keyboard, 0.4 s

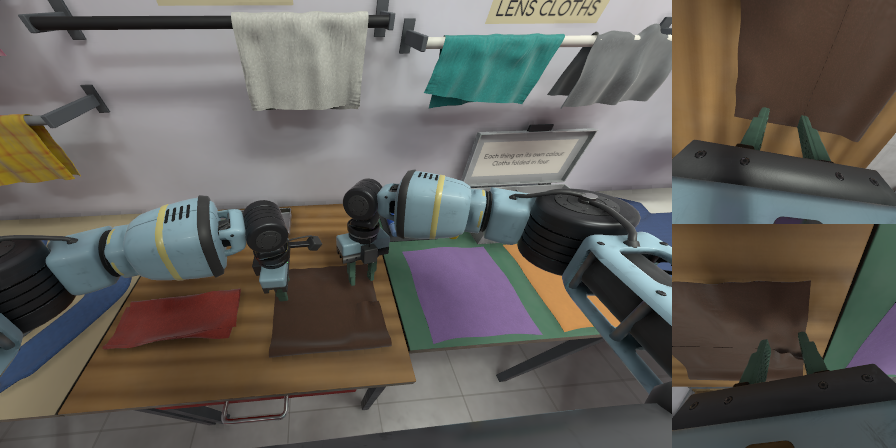R 63 491 304, 3 96 -28, 95 6 30, 40. L -125 494 279, 0 100 0, 9 0 -100, 41. Base. Head -5 45. Camera 1313, 0 71 71, 100 0 0

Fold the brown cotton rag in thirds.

R> r9 w7 i4 q12 j4 z6 L> a2 r9 w9 z5
